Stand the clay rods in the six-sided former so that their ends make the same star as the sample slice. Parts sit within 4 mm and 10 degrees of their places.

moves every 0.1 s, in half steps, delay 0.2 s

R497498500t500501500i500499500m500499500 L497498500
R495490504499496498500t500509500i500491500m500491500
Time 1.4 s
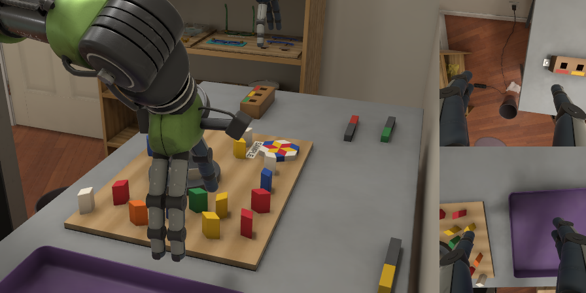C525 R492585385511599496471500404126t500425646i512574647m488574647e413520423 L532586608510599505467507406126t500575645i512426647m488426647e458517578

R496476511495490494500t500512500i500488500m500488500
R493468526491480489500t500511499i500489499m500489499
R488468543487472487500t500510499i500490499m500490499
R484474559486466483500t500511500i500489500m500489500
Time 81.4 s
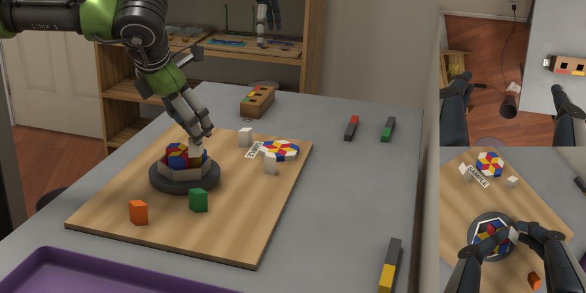C525 R490593460548588504549477416012t500485645i512513646m488515646e387530449 L532586608509599505467507406126t500575645i512426647m488426647e459517578

R496504498
R496510498500500497500
R494514499500500497500
R493516503
R492518506
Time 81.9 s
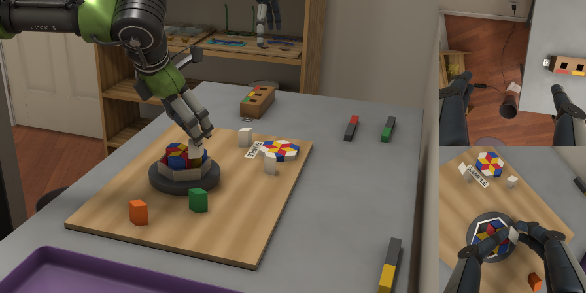C525 R490594460549587504548477416012t500485645i512513646m488515646e386530449 L532586608509599505467507406126t500575645i512426647m488426647e459517578

R493518508
R494520505
R496518501
R499514498
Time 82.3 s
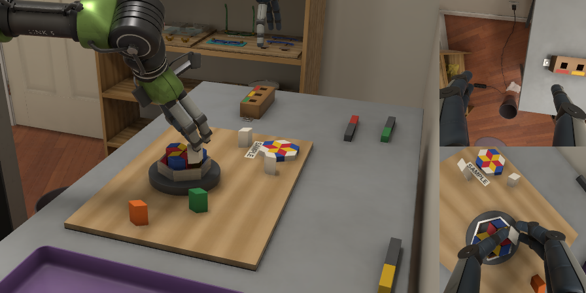C525 R490597461549587504548476416012t500485645i512513646m488515646e385530449 L532586608509599505467507406126t500575645i512426647m488426647e459517578

R499510498
hold
hold
hold
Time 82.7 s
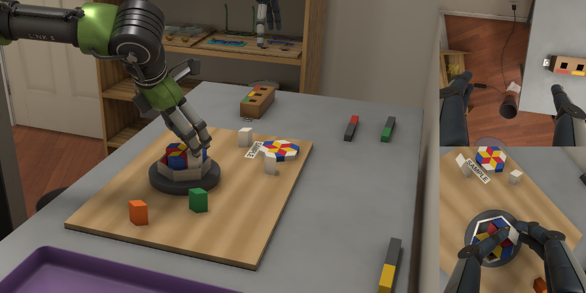C525 R490600461549587504548476416012t500485645i512513646m488515646e386530449 L532586608509599505467507406126t500575645i512426647m488426647e459517578

Rt500501500
Rm500499500
Rt500499500i500501500m500501500
Rt500498500i500503500m500502500
Rt500498500m500502500
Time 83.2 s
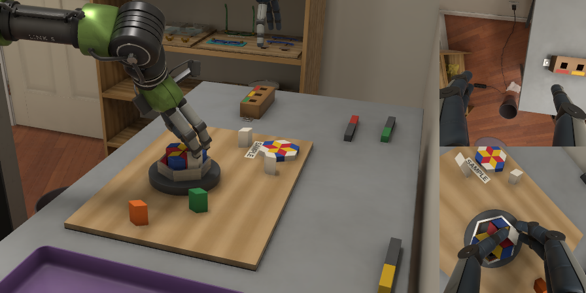C525 R490600461549587504548476416013t500485645i512513646m488515646e386530449 L532586608509599505467507406126t500575645i512426647m488426647e459517578

Rt500498500m500502500
R497496497m500501500
R499480498
R501464504t500497500i500504500m500503500
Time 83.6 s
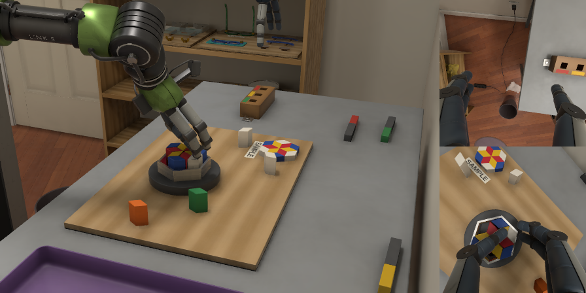C525 R490600461549587504548476416016t500483645i512516646m488517647e386530449 L532586608509599505467507406126t500575645i512426647m488426647e459517578

R518466535500506497500t500496500
R535480566502512493500i500504500
R551494595502518493500
R559504609504518492500m500501500
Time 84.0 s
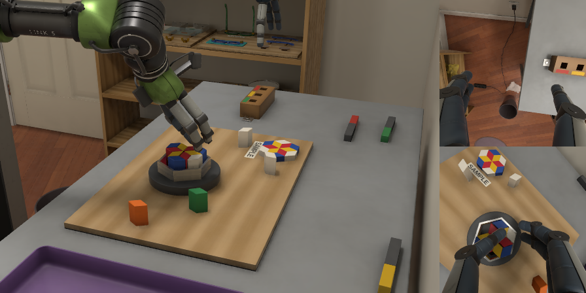C525 R490596462550587504548476415022t500480645i512519646m488519647e386530449 L532586608509599505467507406126t500575645i512426647m488426647e459517578

R563508616504516492500
R563512616504516492500
R560518616504516492500
R559522612504514492500
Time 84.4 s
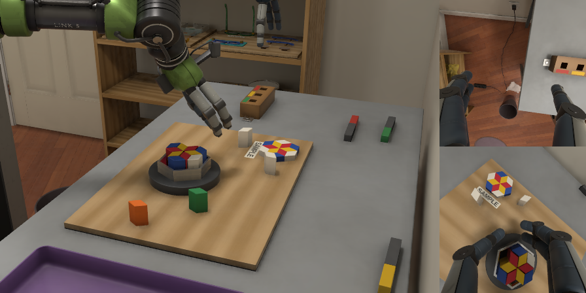C525 R500596478553585499538475411026t500478645i512521646m488521647e393529451 L532586608509599505467507406126t500575645i512426647m488426647e459517578

R549528596502512493500
R538530577503510495500
R522524547
R510512522
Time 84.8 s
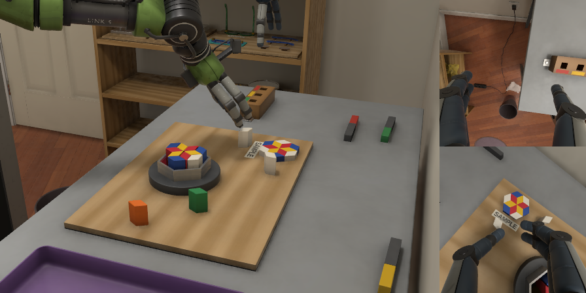C525 R510600496556583496530475408026t500478645i512521646m488521647e404527457 L532586608509599505467507406126t500575645i512426647m488426647e459517578

hold
hold
hold
hold
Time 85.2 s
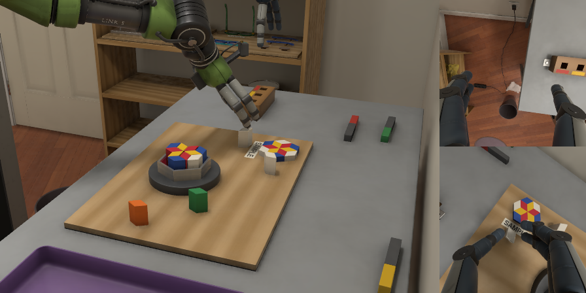C525 R513603502557582495527475407026t500478645i512521646m488521647e409525460 L532586608509599505467507406126t500575645i512426647m488426647e458517578

hold
hold
R500510500499502498500
R500522500499504498500
R498530501
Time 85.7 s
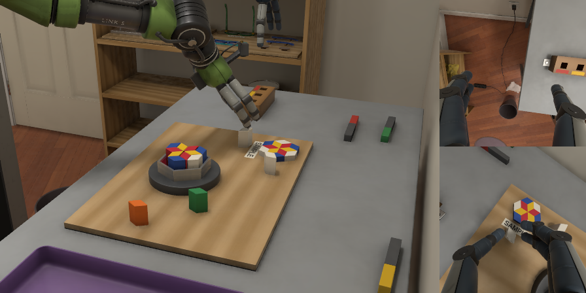C525 R514603502557582495527476407026t500478645i512521646m488521647e409525460 L532586608509599504467507406126t500575645i512426647m488426647e458517578

R497530500
hold
hold
hold
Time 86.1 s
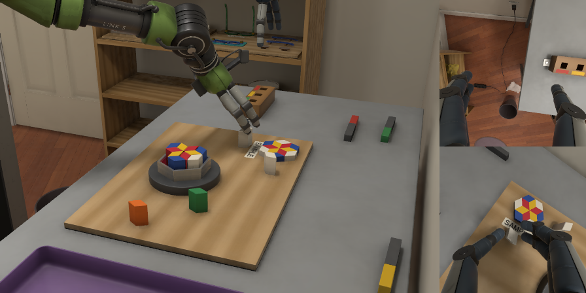C525 R514607502557582494525475407026t500478645i512521646m488521647e411524461 L532586608509599505467507406126t500575645i512426647m488426647e458517578

Rt500504500i500497500m500496500
Rt500505500i500496500m500495500
Ri500496500m500495500
Rt500505500i500496500m500495500
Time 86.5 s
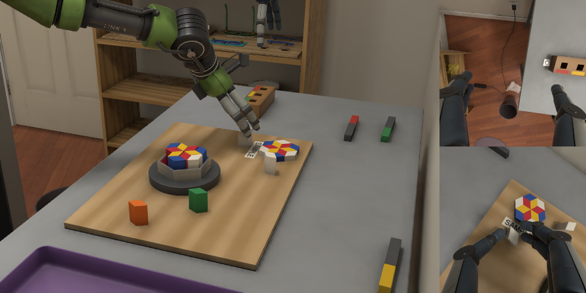C525 R514608502558582494525475407025t500479645i512520646m488520647e412524462 L532586608509599505467507406126t500575645i512426647m488426647e458517578

Ri500496500
Rt500501500i500499500m500499500
R497496500t500502499m500498499
R496478498500504500500t500503499i500499500m500496499
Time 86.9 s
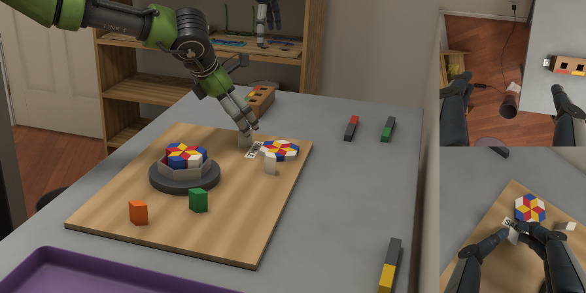C525 R514608502557582494525475407014t500484646i512516646m488515647e412524462 L532586608509599504467507406126t500575645i512426647m488426647e458517578

R495456497500508500500
R486436486500520500500
R474426474500532500500
R459434461498542501500
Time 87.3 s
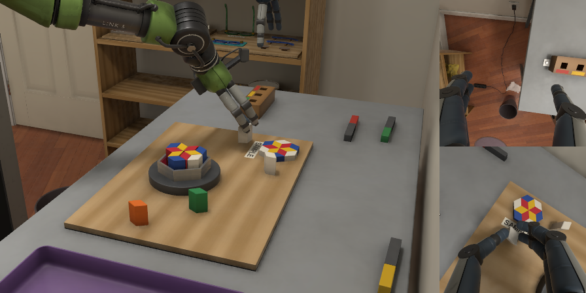C525 R514605502557582492523475406012t500485645i512514646m488515647e410524461 L532586608509599504467507406126t500575645i512426647m488426647e458517578

R451444452498546501500
R446458446497548500500
R445470441499550498500
R442480441499550498500
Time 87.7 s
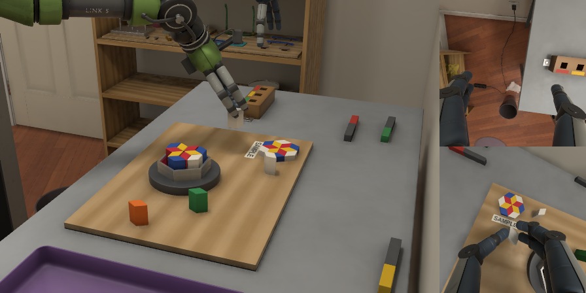C525 R508595496553582480502475403012t500485645i512514646m488515647e401527458 L532586608509599504467507406126t500575645i512426647m488426647e458517578

R441486439500550500500
R440492438500550500500
R440498438498548501500
R442506441498546501500
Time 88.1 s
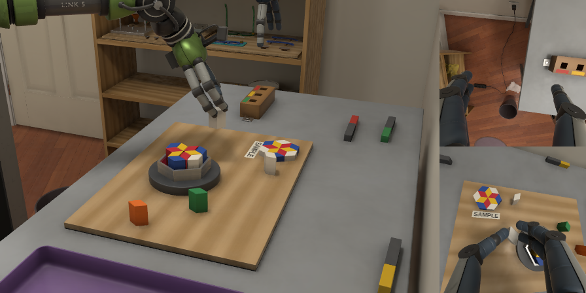C525 R500592487547582467479474406012t500485645i512514646m488515647e391529455 L532586608509599504467507406126t500575645i512426647m488426647e459517578

R449512446498542501500
R464510462499530498500
R478506479499518498500
hold
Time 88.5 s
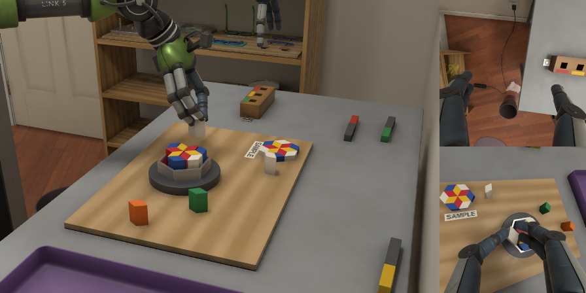C525 R490592477535582455454474415012t500485645i512514646m488515647e384530452 L532586608509599504467507406126t500575645i512426647m488426647e459517578

hold
hold
hold
R497502497
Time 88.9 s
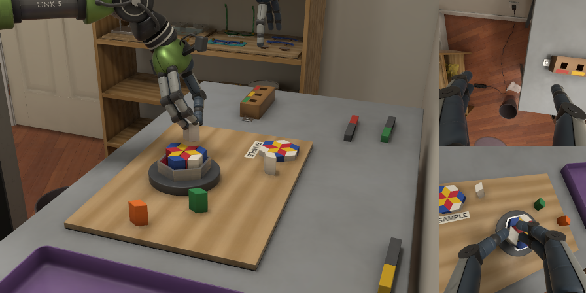C525 R488593475533582453449474418012t500485645i512514646m488515647e383530451 L532586608509599504467507406126t500575645i512426647m488426647e459517578

R496506495
R496512495
R496514495
R496516495
R498518494
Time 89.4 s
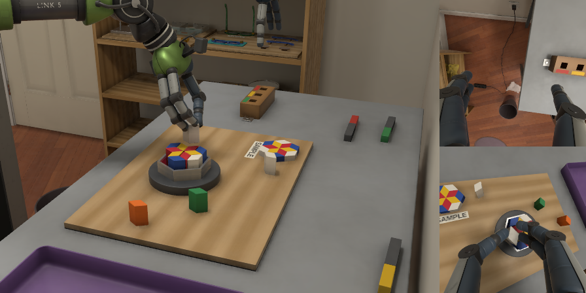C525 R488594475533582453449474418012t500485645i512514646m488515647e382530451 L532586608509599505467507406126t500575645i512426647m488426647e459517578

R496520495
R496520495
R497520497
R497520500
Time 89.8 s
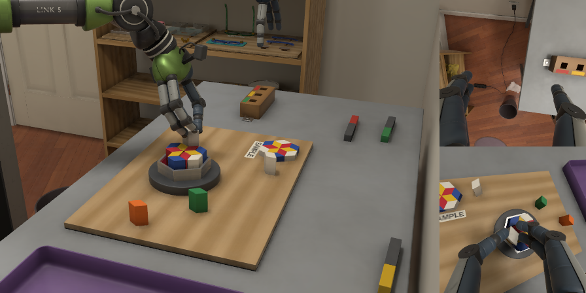C525 R488597474533582453449473418012t500485645i512514646m488515647e383530451 L532586608509599504467507406126t500575645i512426647m488426647e459517578

R497516500
hold
hold
hold
